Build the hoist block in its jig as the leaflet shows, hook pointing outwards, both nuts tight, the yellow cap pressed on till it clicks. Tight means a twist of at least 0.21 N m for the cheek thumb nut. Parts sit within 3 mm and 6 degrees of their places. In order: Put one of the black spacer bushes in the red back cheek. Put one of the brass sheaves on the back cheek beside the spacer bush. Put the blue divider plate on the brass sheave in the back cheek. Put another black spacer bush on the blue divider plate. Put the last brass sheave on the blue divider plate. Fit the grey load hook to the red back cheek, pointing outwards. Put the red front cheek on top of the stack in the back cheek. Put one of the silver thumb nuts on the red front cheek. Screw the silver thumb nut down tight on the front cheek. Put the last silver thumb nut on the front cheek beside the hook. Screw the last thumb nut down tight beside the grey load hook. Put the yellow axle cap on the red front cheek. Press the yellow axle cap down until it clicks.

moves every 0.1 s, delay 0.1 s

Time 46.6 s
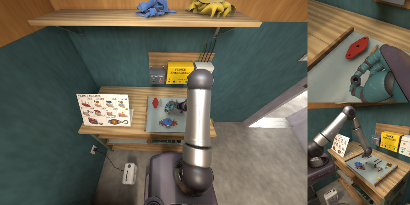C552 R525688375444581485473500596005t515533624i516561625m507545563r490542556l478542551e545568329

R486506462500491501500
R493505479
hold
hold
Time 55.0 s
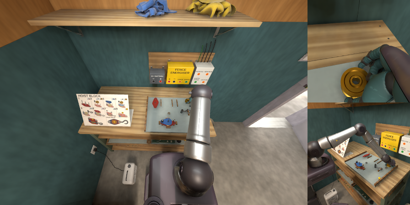C552 R590709423462588527558500581038t515511625i515583626m507544574r490540566l478539560e561598339

Rt501500500i501500500
Rt501508499i501492499m500500498r500501498l501500498
Rt501517497i502483497m500500497r500500497
Rt501521497i502480497m500500497l501500497
R500497498t501525496i502476496m500500497r500500497
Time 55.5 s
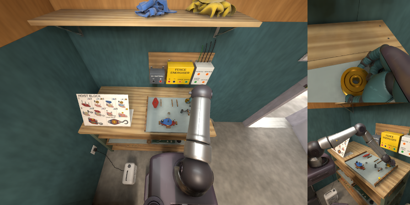C552 R590709423462588527558500581033t515514624i515580625m507544572r490540564l479539558e561598339

R499486497501499500500i502476495m500500497r500500497l501501497
R495473493501497500500m500500497r500500497
R482462480501490500500t503524495m500500497r500500497l500500498
R468459465500483500500m500500497r500501497l500500498
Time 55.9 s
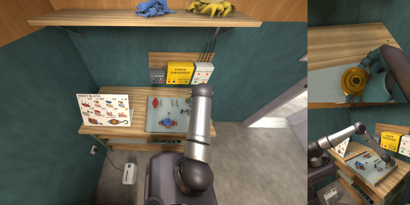C552 R589705421461588527557500582033t514514624i515580625m507544568r490540561l479540555e560595338

R455465451500478500500
R448472444500474500500m500500497r500501498l500501498
R445479441500472500500
R444484440500471501500
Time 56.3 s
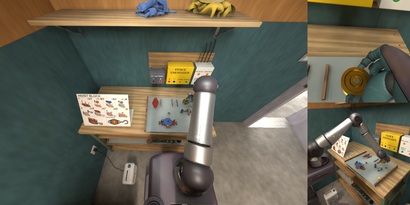C552 R576694407457588517536499593033t514514624i515580625m507544565r490541558l478540552e557580334

R443487439499471501500m500501498r500501498l500501499
R442490439499471501500
R442491439499471501500e484480490
R442493439500471501500r500502499
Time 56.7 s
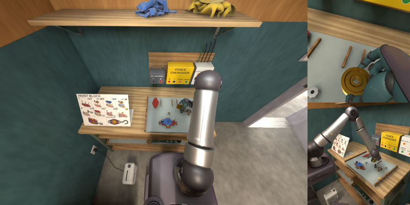C552 R558690387453588503505500600033t515514624i515580625m507545562r490542556l478541551e554570329

R442495439500471501500
R444497440500471501500
R453502449500475500500
R464506461500481500500
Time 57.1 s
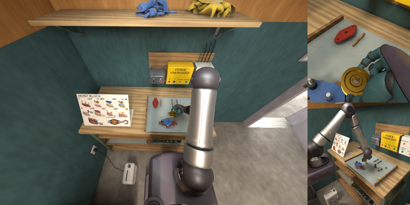C552 R540689367455588488474500597033t515514624i515580625m507545562r490543556l478541551e549565326

R479506476
R489503488499494501500
R497500495
hold
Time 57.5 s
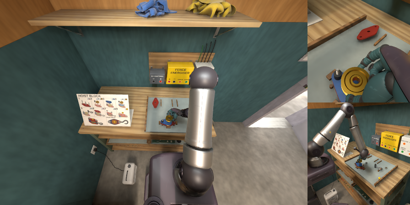C552 R532691360457588482462500592033t515514624i515580625m507545562r490543556l478541551e546564326

hold
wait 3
R500500499498500499500
R500500500496500498500
hold
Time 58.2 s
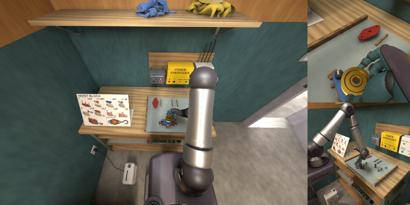C552 R532691359456588481461501592033t515514624i515580625m507545562r490543556l478541551e546565326

hold
R500501499499500499500
R500504499
R500506499
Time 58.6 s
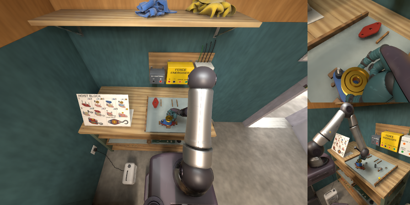C552 R532691359458588478461504592033t515514624i515580625m507545562r490543556l478541551e545564326

R500506499
R501505499
R501505499
R501506499
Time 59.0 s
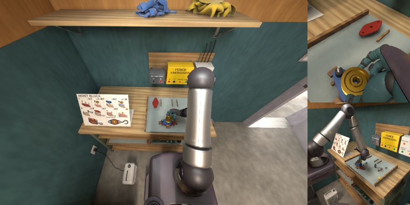C552 R532694359458588478461505592033t515514624i515580625m507545562r490543556l478541551e545566327

R500506499
R500506499
R501506499
R501507499
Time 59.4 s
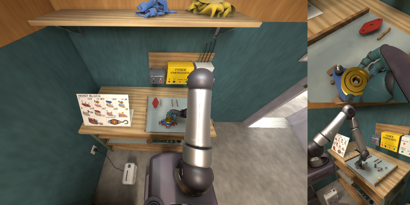C552 R532696359458588478461505592033t515514624i515580625m507545562r490543556l478541551e545568328

R501507499
R500506499
R500506499
R501506499
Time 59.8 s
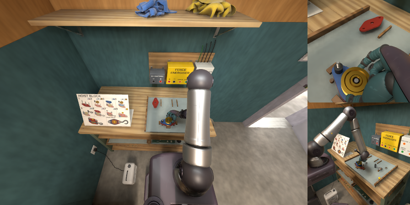C552 R532699359458588478461505592033t515514624i515580625m507545562r490543556l478541551e546570330

R501506499
R501506500
R500506499
R500505499
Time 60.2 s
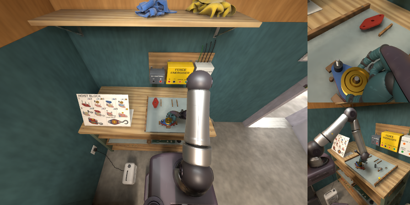C552 R532701359458588478461505592033t515514624i515580625m507545562r490543556l478541551e546572331

R500503499
hold
hold
Rt502520497i502481497
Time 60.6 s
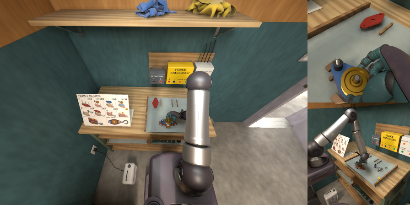C552 R532702360458588478461504592033t515514624i515579625m507545562r490543556l478541551e547573332

Rt501508499i501493499
Rt500499500i500501500
R500498499t500497500i500503500
R500495499t500495500i499504500
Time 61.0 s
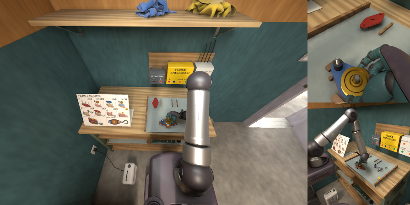C552 R532702360458588478461504592036t514512624i515581625m507545562r490543556l478541551e547573332

R500491499t501493500i500507500m500499505r500499502l500499503
R500484499t501495500i500504500m500499506r500498506
R501478498t500498500m500500506r500498504l501497504
R501477499m500500506r500498507l501499504
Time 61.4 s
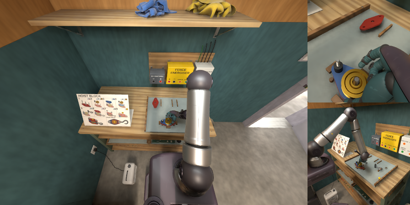C552 R532699359458588478461505592044t515506624i515587625m507544567r490542559l478540554e546571331

R501481499t500501500m500500505
R500488499m500499504r500499505l500501503
Rl500500502
R500497499m500500502
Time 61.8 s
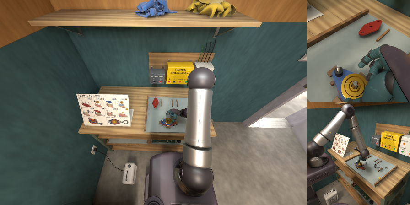C552 R532694360458588478461505592044t515507624i515587625m507544573r490540565l478540558e545566327

Rl500500501
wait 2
Ri500501500
Rt500496501i502506501m499501511
Rt500489500i505512500m498512533
Rt500484499i506516499m499541547
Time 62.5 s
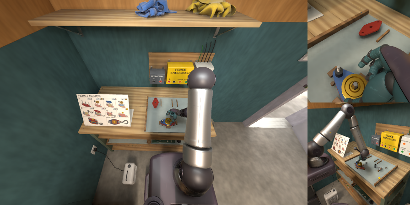C552 R532693360458588478461505592045t515506625i515589626m506544577r490540566l478540559e545566327

Rt500485498i507512498m501555536
Rm502548517
Rm501527502
Rm500511500
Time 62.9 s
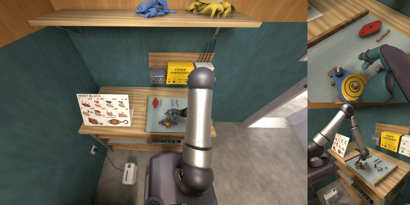C552 R532693360458588478461505592096t515488623i523603625m506595625r490540566l478540559e545566327

hold
R505498502501505499500t500512502i500491500m500488500
R513496508502513496500m500488500
R526494518504525491500t500515501i500492499m500489500
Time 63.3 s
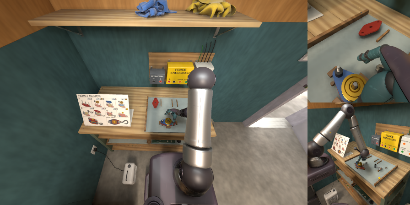C552 R532693360458588478462505592096t515490624i524600626m506603626r490540566l478540559e545565327

R538494529504537485500t500510500i500492499m500488500
R547495536503547481500t500509500i500490500m500488500e470488490
R552498539501552478500t500510500i500488500m500488500e452496495
R554500540498554478500t500510500i500488500m500488500e436507501
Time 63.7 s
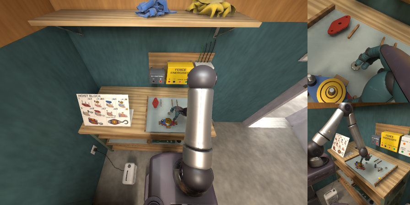C552 R543692369466594496496503600065t515506625i523586625m506586626r490540566l478540559e542561324

R554501542495555478500t500509500i500489500m500489500e427521507
R547504538493549481500t500509500i500495500m500495500e430532511
R536508531494539486500t500499500i500499500
R522509521496526491500t500507499i500495499m500495499r500501499l501500499
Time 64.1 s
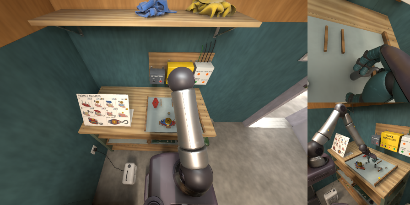C552 R561693383490599504553502584041t515517625i523573626m506573626r490540566l478540559e523565325

R512507511t500504500i500498500m500498500r499500500l501499500
R505503504499506497500t501512498i500495499m500495499r500500499l500500499
R503501501t500501500i500501500m500501500r500500501l500500501
hold
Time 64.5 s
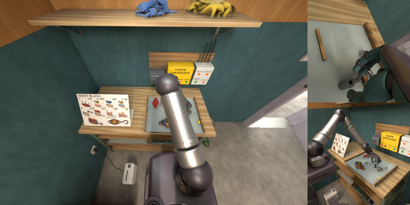C552 R567696388498600502571500570032t515524624i523570625m506570625r490540566l479539559e514573328

hold
R501504500
R501509499
R502514499
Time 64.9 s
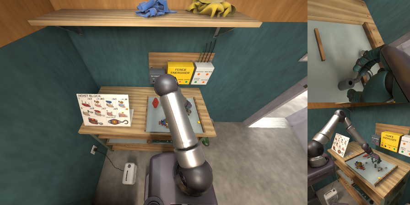C552 R567696388499600502571500570034t515523624i523571625m506571625r490540567l479539560e513574328

R502517499
R501516499
R501513499
hold
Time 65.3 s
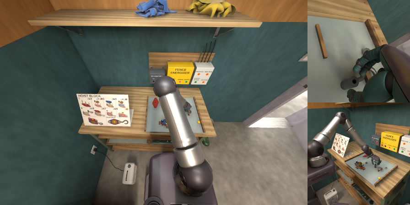C552 R568701388499600501571500570034t515523624i523571625m506571625r490540567l479539560e512579330

R501504499
R501501499
hold
hold
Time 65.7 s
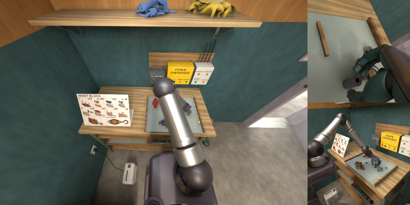C552 R568703388499600502571500570034t515523624i523571625m506571625r490540567l479539560e511581331

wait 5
Rt500505500i500496500m500496500
hold
Rt500505500i500496500m500495500
Rt500505500i500496500m500495500
Rt500504500i500496500m500496500
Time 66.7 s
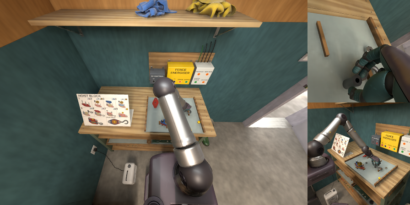C552 R568703388499600502571500570024t515528624i523567625m506567625r490540567l479539560e511581331

Rt500504500i500496500m500495500
Rt500499500i500496500m500495500
R502499499t500499500i500496500m500495500
Ri500496500m500501500
Ri500495500
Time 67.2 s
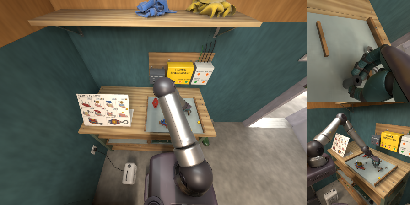C552 R568703388499600502571500570017t515529625i524562625m506561626r490540567l479539560e512581331

Rt500507498i500498499m500497498r500500499
Rt501517495i499494498m500491497r500500497l500500498
Rt502525491i498490496m500487495
Rt502521492i498490496m500490496r500500497l501500497
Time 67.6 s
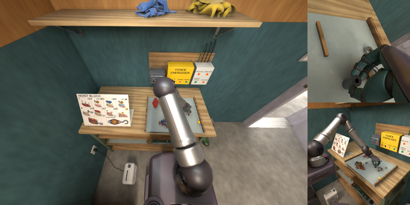C552 R568703388499600502571500570015t515530624i524560625m506560625r490540566l479539559e512580331

R500493499t502520493r500500497
R500481499r500500497l501501498
R496465494500500499500t501519494r500500497l500500498
R487451484500501498500t502520493m499489495r500500497l500500498
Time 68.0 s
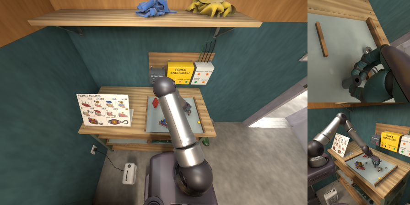C552 R568701388499600501571500570014t516532624i524560625m507560625r490540562l479540556e512579330

R475448469500502495500t502523492i498488496m499488495l500500498
R464455454499503493500t502521493i498489496m499489495r500501497l500501498
R456467445499504491500t502518494i498490497m499490495l500501498
R452478440498505490500t503521493i498488496m499489495l500501498
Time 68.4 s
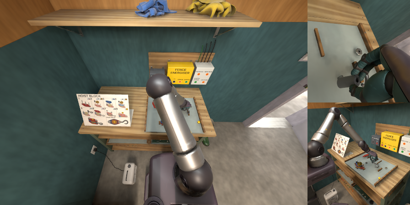C552 R562687380503600501572497569013t515532624i524561625m507560625r491540559l479540553e502568318

R456488444498504491500t503523491i497487495m499487493r499501499
R466498455499503492500t503526490i497485494m498486493l500501499
R479504469499502495500r499501499l500501499
Rr500501499
